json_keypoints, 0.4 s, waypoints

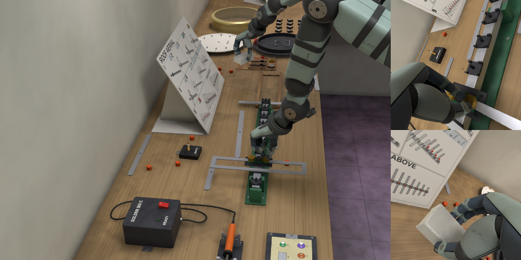R 569 -566 925, 0 0 -100, 80 -60 0, 32, tips 13 16 105, 20 61 105, 5 61 105, -9 36 47. L 440 23 880, -4 2 -100, -88 48 5, 0, tips 13 -30 105, 13 -48 106, 6 -37 62, -9 -34 56. Base. Camera 371 1168 1638, 19 -84 -51, -98 -20 -5
{"right": {"points": [569.1, -565.6, 1044.6, 548.6, -549.9, 924.5, 590.2, -581.5, 924.6], "thumb": [12.7, 16.0, 104.6], "index": [19.9, 60.9, 105.3], "middle": [4.9, 60.8, 105.5], "ring": [-8.5, 35.9, 46.5]}, "left": {"points": [445.4, 19.9, 999.9, 431.6, 27.4, 880.5, 449.3, 17.6, 879.6], "thumb": [12.7, -29.9, 104.8], "index": [13.3, -48.5, 105.8], "middle": [5.6, -37.0, 61.8], "ring": [-8.7, -33.7, 55.6]}, "base": [0.0, 0.0, 0.000]}

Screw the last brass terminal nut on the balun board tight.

{"right": {"points": [569.9, -566.3, 1044.1, 555.1, -554.2, 924.2, 585.0, -576.9, 924.1], "thumb": [15.0, 42.1, 97.5], "index": [18.9, 48.2, 102.1], "middle": [4.6, 47.9, 100.9], "ring": [-8.5, 35.5, 46.9]}, "left": {"points": [444.3, 17.7, 991.9, 435.2, 32.3, 872.7, 446.0, 14.3, 871.5], "thumb": [11.3, -29.9, 105.1], "index": [13.8, -49.4, 105.9], "ring": [-8.8, -34.0, 54.9]}, "base": [0.1, 0.5, 0.000]}
